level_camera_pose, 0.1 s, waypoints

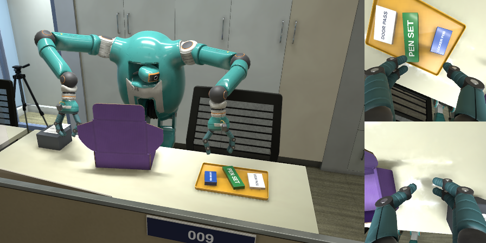R -495 632 1273, -2 94 -34, -99 3 15, 32, tips 0 -26 145, 12 23 146, -12 23 146. L 166 648 1170, 6 98 -17, -99 4 -15, 73, tips 0 46 146, 12 -44 147, -12 -44 147. Base. Camera 762, 1 41 91, 100 -2 0
R376658568498594466401503515032t500500500i500500500m500500500 L541662543506598483401504485073t500500500i500500500m500500500 B500500500

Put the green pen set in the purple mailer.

R376658569498594466401503515033t500501500i500501500m500501500 L551666536507598483401504484076t500501500i500498500m500498500
